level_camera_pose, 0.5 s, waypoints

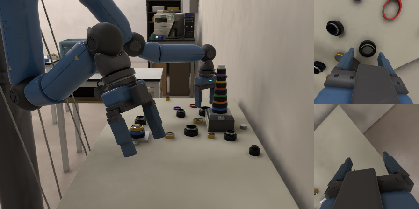R -30 273 620, 35 91 -24, -56 0 -83, 94. L 210 425 1377, 0 100 0, 82 0 58, 74. Base. Camera 480, 0 30 95, 100 1 0
R492568405535591476444500417094 L552606594500600500582500558074 B500500500

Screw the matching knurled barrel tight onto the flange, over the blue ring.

L553616595500600500582500558074
